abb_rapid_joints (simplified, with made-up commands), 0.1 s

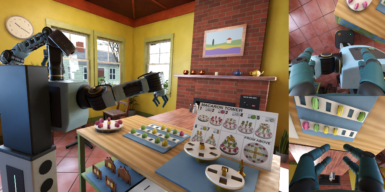R joints 123 58 -119 77 -81 75 114, 593 -411 229, 34 -4 -94, 14 99 1, 31, tips 19 -23 131, 19 23 131, -19 23 131, -19 -23 131. L joints 170 53 -98 115 -18 115 -13, 179 181 453, 0 0 -100, 0 -100 0, 112, tips 19 66 131, 19 -66 131, -19 -66 131, -19 66 131. Torso joints 626. Base. Camera -514 -678 451, 93 34 -14, 35 -94 3
T_ROB_R: MoveAbsJ [123.0,58.0,-119.3,77.1,-81.0,74.6,114.0], v10, fine, tool0;
T_ROB_R: g_MoveTo 30.5;
T_ROB_R: Set_thumb [18.6,-23.5,131.1];
T_ROB_R: Set_index [18.6,23.3,130.7];
T_ROB_R: Set_middle [-18.6,23.2,131.2];
T_ROB_R: Set_ring [-18.6,-23.0,130.9];
T_ROB_L: MoveAbsJ [169.8,52.6,-98.3,114.9,-18.5,115.1,-13.4], v10, fine, tool0;
T_ROB_L: g_MoveTo 111.7;
T_ROB_L: Set_thumb [18.6,66.1,131.0];
T_ROB_L: Set_index [18.6,-66.1,131.0];
T_ROB_L: Set_middle [-18.6,-66.1,131.0];
T_ROB_L: Set_ring [-18.6,66.1,131.0];
Set_torso [626.1];
Set_base [0.0,0.0,0.0];

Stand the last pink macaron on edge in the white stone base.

T_ROB_R: MoveAbsJ [122.9,58.7,-118.6,63.3,-81.3,78.3,107.0], v600, fine, tool0;
T_ROB_R: g_MoveTo 31.0;
T_ROB_R: Set_thumb [18.6,-24.0,131.1];
T_ROB_R: Set_index [18.6,23.3,130.6];
T_ROB_R: Set_middle [-18.6,23.9,131.1];
T_ROB_R: Set_ring [-18.6,-23.1,130.7];
Set_base [-0.1,0.0,0.0];
